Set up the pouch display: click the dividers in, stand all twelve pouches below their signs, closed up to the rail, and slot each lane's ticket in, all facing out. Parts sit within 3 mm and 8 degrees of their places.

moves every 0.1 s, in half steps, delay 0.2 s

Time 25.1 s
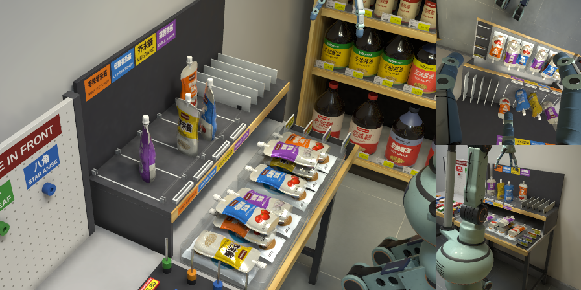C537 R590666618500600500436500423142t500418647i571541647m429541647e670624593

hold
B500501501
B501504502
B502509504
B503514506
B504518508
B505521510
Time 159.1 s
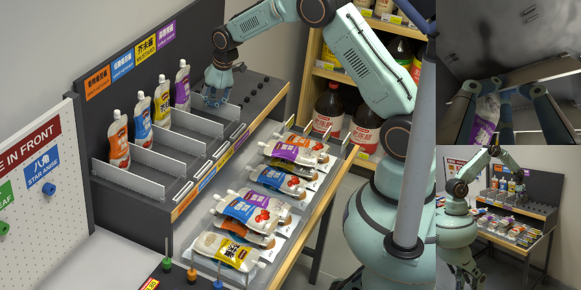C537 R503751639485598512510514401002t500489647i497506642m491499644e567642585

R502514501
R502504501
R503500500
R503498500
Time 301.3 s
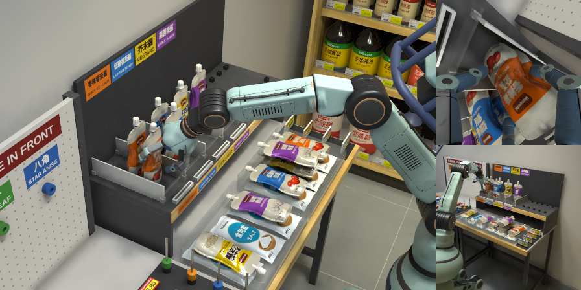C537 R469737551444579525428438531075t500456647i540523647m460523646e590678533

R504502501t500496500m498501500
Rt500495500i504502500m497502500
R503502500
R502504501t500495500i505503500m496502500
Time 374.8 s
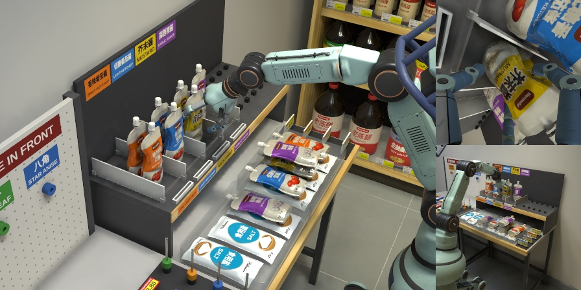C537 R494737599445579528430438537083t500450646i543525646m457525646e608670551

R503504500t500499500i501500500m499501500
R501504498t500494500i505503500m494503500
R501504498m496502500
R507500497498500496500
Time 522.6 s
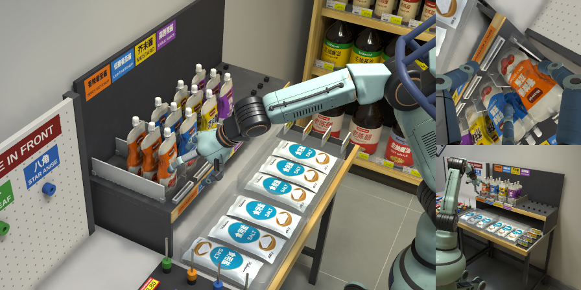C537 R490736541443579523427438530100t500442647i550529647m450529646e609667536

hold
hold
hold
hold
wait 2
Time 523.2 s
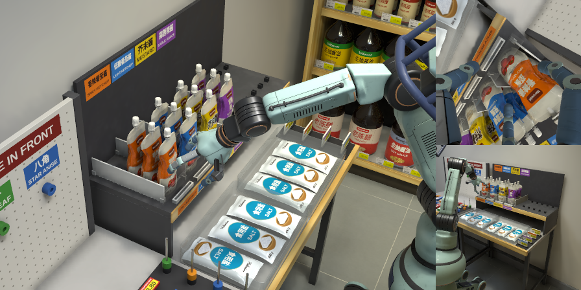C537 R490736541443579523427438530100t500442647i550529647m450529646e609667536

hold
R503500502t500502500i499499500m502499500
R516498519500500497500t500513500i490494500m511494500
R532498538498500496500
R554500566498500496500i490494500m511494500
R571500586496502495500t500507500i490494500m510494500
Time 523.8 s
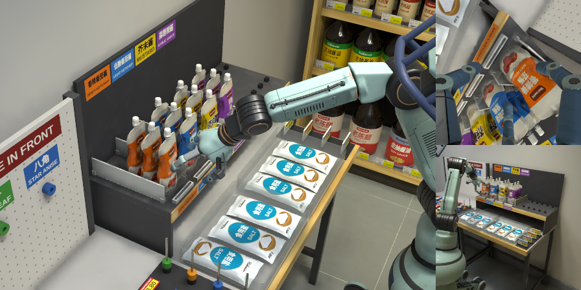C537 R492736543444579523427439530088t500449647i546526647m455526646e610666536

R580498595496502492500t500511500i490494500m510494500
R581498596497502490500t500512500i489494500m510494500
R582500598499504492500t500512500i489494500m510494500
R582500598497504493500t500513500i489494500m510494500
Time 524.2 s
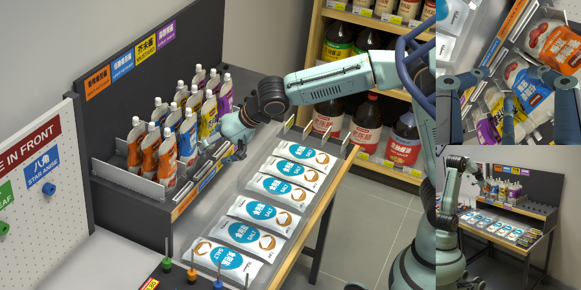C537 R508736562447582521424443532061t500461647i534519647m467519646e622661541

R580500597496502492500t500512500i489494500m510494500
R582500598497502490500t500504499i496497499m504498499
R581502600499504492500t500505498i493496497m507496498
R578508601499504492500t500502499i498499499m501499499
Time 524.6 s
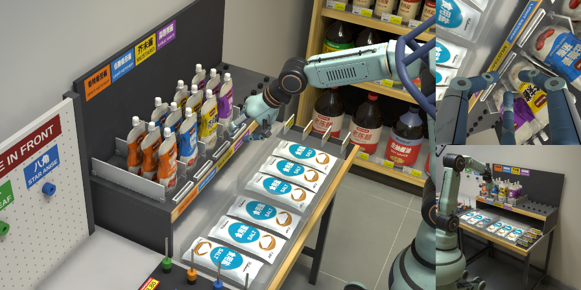C537 R525736583452585520422448535033t500476647i521513647m478512647e632658541

R572518601497502490500t500505499i495497499m505497499
R567532605497502490500i496498499
R556546604499502492500
R548554604499502492500t500499501i501501501m499501501
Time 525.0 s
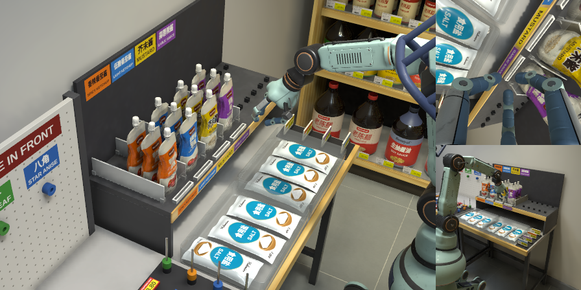C537 R542739605457588518420453537024t500480645i517510645m483510645e634658542

R546560604499504492500t500498502i503502502m498502502
R544564603497504493500t500498501
R542564602499502494500
R543564605499502494500
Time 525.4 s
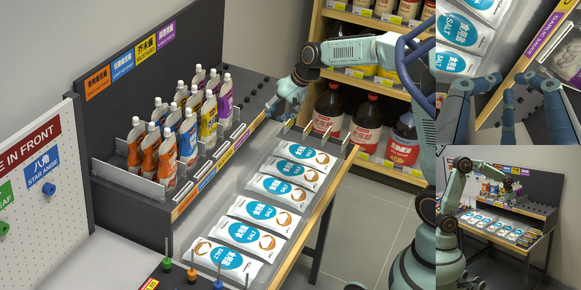C537 R552751628462591517418459540024t500480646i517510646m483510646e627662552

R542562602497502493500
R543564600497502493500
R542564602500502493500
R540562598500504493500
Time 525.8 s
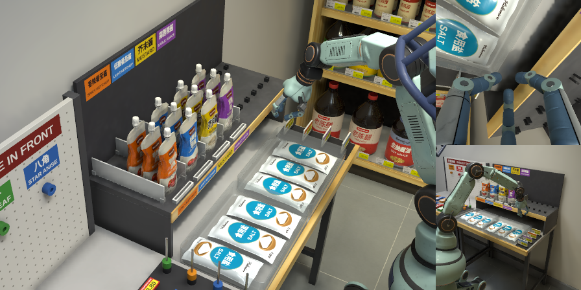C537 R561765650467593515417463541025t500479646i518511646m482511647e621670569

R538556591499504494500
R533548578498502496500
R524536559
R516524539501500498500
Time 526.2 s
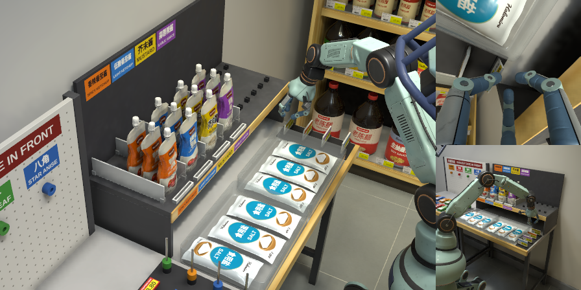C537 R569777671471595514416468544026t500479646i518511646m482511647e618683587

R507510517
R502504504501502498500
hold
hold
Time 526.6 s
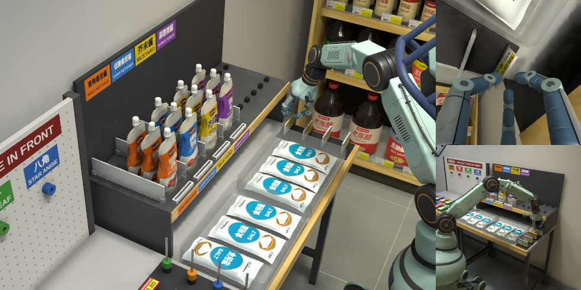C537 R572782678472595514415469544026t500479646i518511646m482511647e619691595

R493510503
R488522506
R488530506
R495532504m501499500
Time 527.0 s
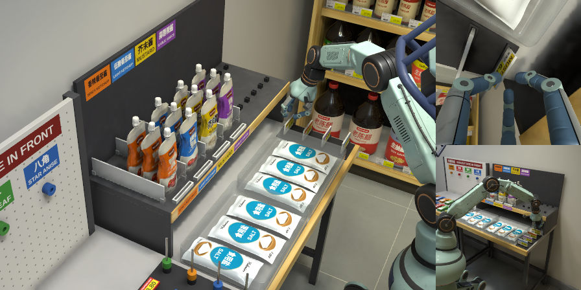C537 R571783678473595514416469544026t500479646i518511646m482511647e618691595

R500528500t500504499i495497498m506496498
R501524498t500504500i496498500m504497500
R501514498t500504500m504498500
R503506500t500503501i498498501m503498501
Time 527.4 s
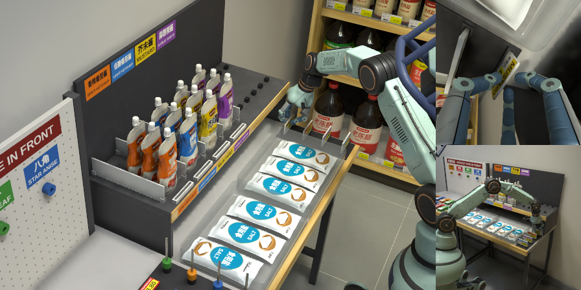C537 R570790679473595514416469544021t500481646i516509646m485509646e617695597

R503500500t500504500i497498500m504498500
R504500498t500504500i496497500m504497500
Rt500505500i496498500m505497500
Rt500499500i496498500m505497500
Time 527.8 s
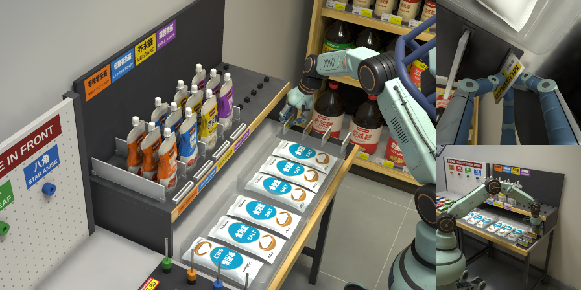C537 R571791679473595514416469544012t500486646i513507646m489507647e617695597

Rt500499500i495497500m505497500
Ri495497500m506496499
Ri495497500
Rt500504499i496497498m505497497
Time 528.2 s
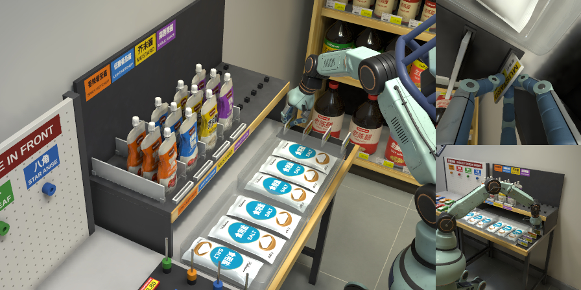C537 R571791679473595514416469544006t500485647i508505647m493505648e617695597

R500498500t500510495i489493492m512492491
R501482498t500516492i482490486m519489485
R501460498t500517491i480489485m521488484
R501436498
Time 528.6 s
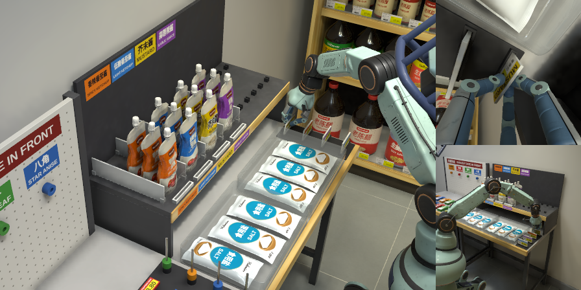C537 R571790679473595514416469544002t500486647i506503647m495503647e617695597

R501418498
R500408490
R494404474
R486404448
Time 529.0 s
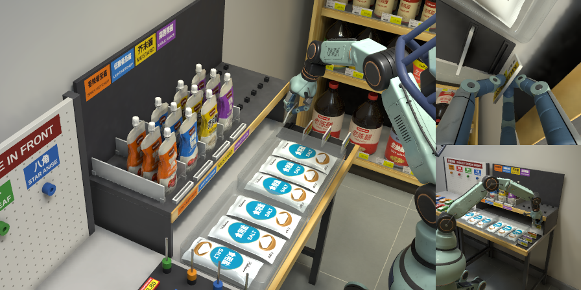C537 R572775678473595514416469544001t500487646i506503646m495503646e619689594

R477406422
R463420401498498499500
R448434394497498498500
R437454393496500495500
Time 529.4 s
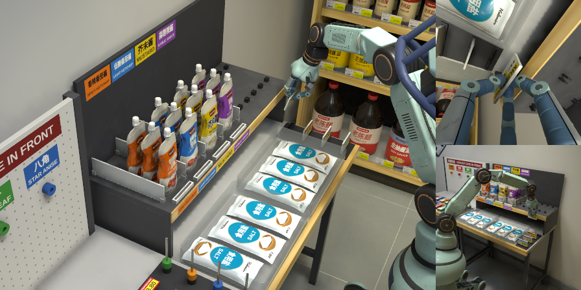C537 R568755665473595515416469544001t500487646i506503646m495503646e620678582

R428470391496500495500
R421480391496500495500
R417486393495500494500
R415490392495500494500
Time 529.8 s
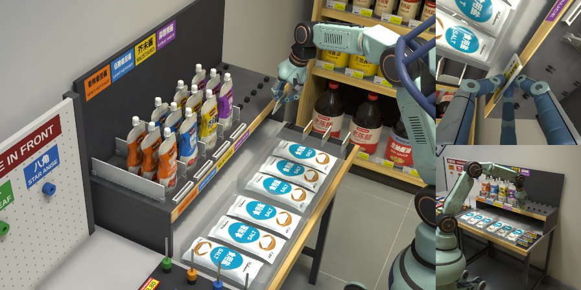C537 R554746641476596513415472544001t500487646i506503646m495503646e620669566

R416494395496498495500
R415492392496498495500
R414492394495500494500
R425494406495500494500
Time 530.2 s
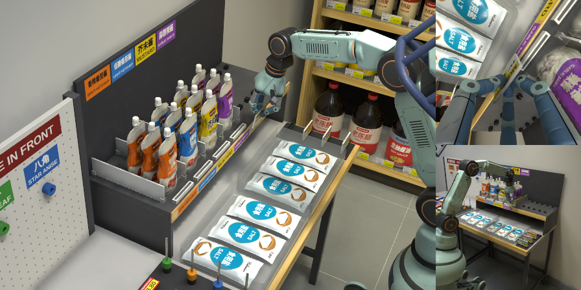C537 R537744617481597511413478545001t500487646i506503646m495503646e616668558

R431498418
R438500433
R445502446498500499500
R455504460
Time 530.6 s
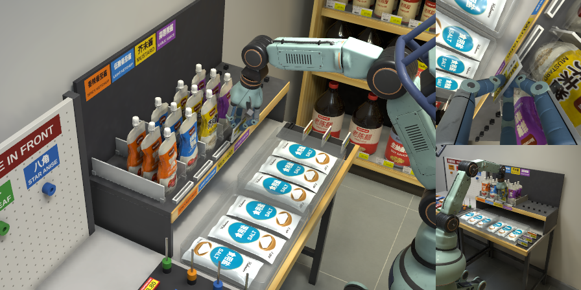C537 R521743597484598509413482545001t500487646i506503646m495503646e609671554

R465504473
R482502487
R494500495499500502500
hold
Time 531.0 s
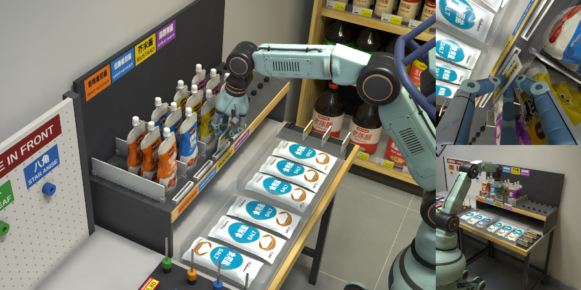C537 R512743589485599508413483545001t500487646i506503646m495503646e602674553

hold
hold
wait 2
R499500502497500500500
R496502505492500501500
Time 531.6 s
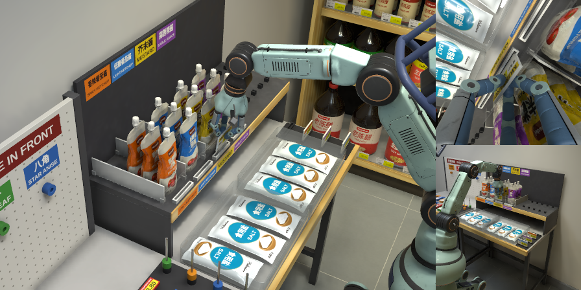C537 R512743589485598508413483546001t500487646i506503646m495503646e602675553

R495506506484500501500
R495510506484500501500
R499510504490500503500
R502510504492500504500
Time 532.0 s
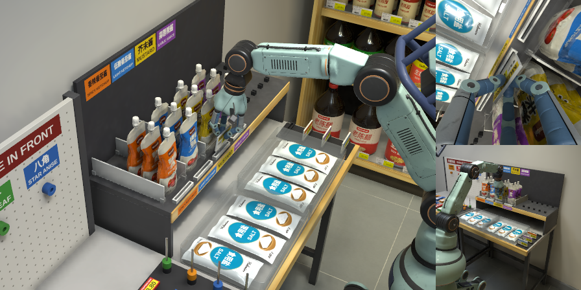C537 R511744589484599502413485547001t500487646i506503646m495503646e601676555

R503510502
R502512501
R500508500504500498500
R500504503508500496500
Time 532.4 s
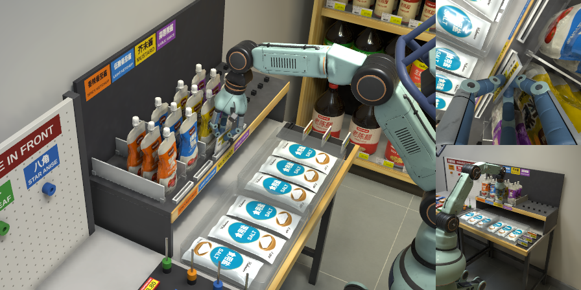C537 R511746590482598496413486547001t500487646i506503646m495503646e600677557

R500504500512500494500
R500504497513500492500
R496504495514500491500
R496506495515500493500
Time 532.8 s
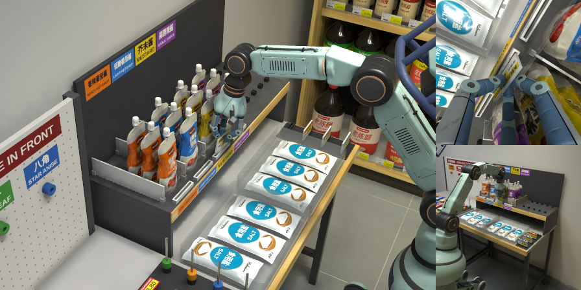C537 R511747591484599500413486547001t500487646i506503646m495503646e600677556

R496508495514500495500
R498506496509500494500
R500506497
R500506500
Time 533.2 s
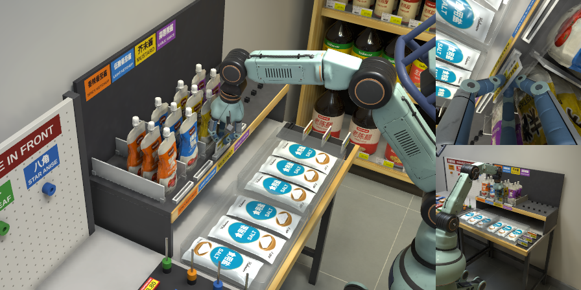C537 R511749590490599511412486545001t500487646i506503646m495503646e598678554

R500504500
R500502500
hold
hold
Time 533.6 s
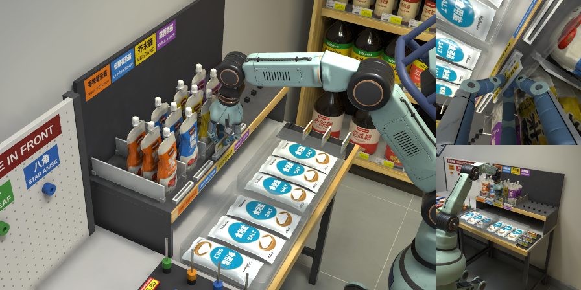C537 R511750589492599513412487545001t500487646i506503646m495503646e597678553

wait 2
Rt500511495i487493492m514492491
R500498500t500503499i497498498m503498498
R501496498t500499500i501501500m499501500
R503492500t500497500i503502500m497502500
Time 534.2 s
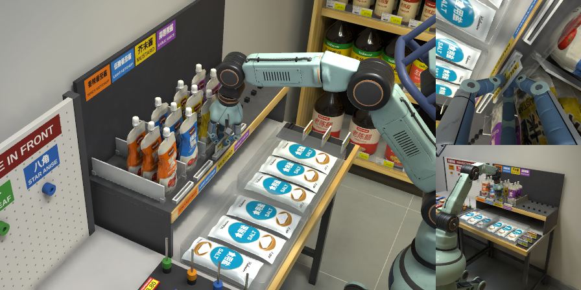C537 R511750589492599513412487545001t500487646i506503646m495503646e597678553

R503476502t500494499i507504499m493504499
R509462509t500499500i503501500m496502500
R532470531500500503500t500493500i509505500m490505500
R558486559501500506500t500497500i507504501
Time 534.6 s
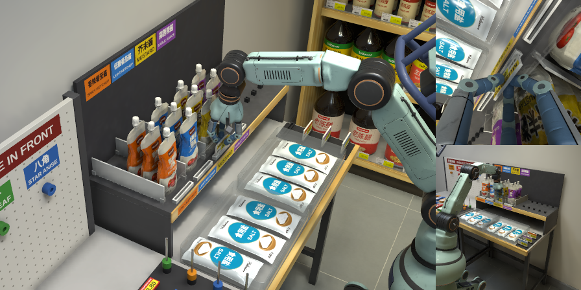C537 R511748590492599513412487545009t500483647i509505646m492505646e598678553

R579496582501500506500
R586500589501500506500m497502500
R589500589501500506500
R589500589501500506500
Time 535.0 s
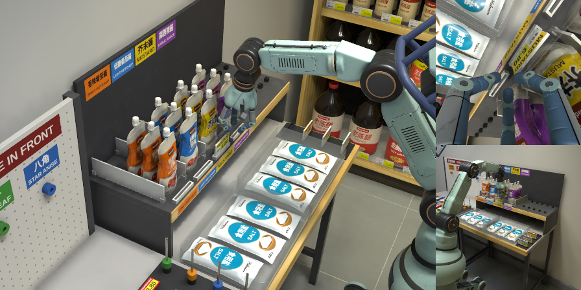C537 R522744601488598513412484545024t500479647i517510646m483510646e606672555

R589506592501500506500
R588516590501500506500
R587530588502500504500
R582542584502500504500
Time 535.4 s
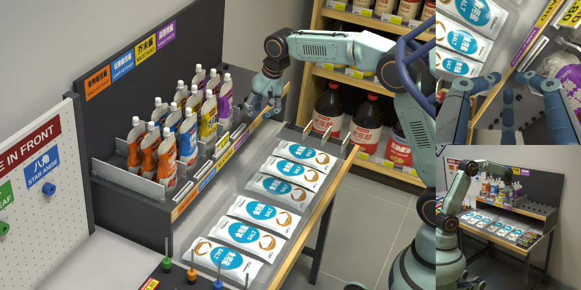C537 R541744621483598513413479545026t500479647i518510647m482510646e616668558

R579556579502500504500
R575564577502500504500
R575570577502500504500
R574570575501500506500
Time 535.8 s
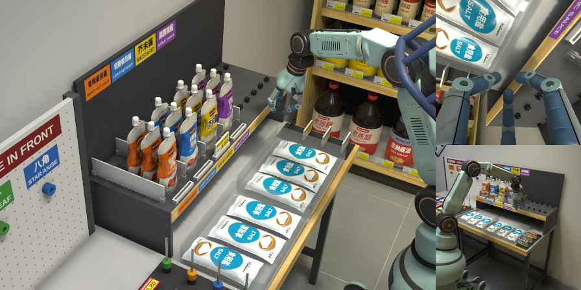C537 R558753639479597513414476544026t500479647i518510647m482510646e620668564

R575572574501500506500
R575572574502500504500
R566564565502500504500
R559556558
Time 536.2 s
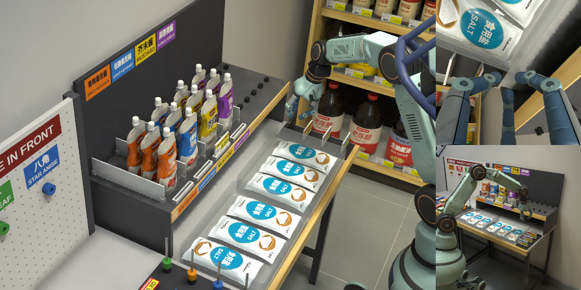C537 R574768656475596513415472544026t500479647i518510647m482510646e622673576

R543540543502500501500
R526526526502500501500
R512512511
hold
